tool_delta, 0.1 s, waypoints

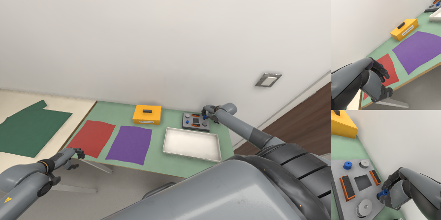R 305 680 493, 0 100 3, -36 -3 93, 11, tips 17 32 123, 25 61 124, 6 58 124, -13 42 57. L -448 608 154, 0 100 0, -7 0 -100, 24, tips 17 -26 123, 25 -67 124, 6 -67 124, -13 -41 66. Base. Camera 739, 0 78 63, 100 0 0

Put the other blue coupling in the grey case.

R500499505500501499489t502518494i499489496m500491496r500499501 L500500500500500499501t500500500i500500500r500500498 B500500500
